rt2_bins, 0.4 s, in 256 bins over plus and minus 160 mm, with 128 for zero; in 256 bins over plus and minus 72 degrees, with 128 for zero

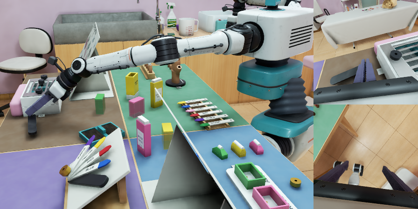R 384 -216 944, 0 0 -100, 0 -100 0, 128. L 464 889 866, 47 63 -62, 80 -60 0, 4. Base. Camera -637 1217 1342, 70 -59 -40, -65 -76 -1

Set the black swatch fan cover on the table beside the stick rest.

0 128 128 128 128 128 128 0 128 128 135 128 128 128 255 128 128 128
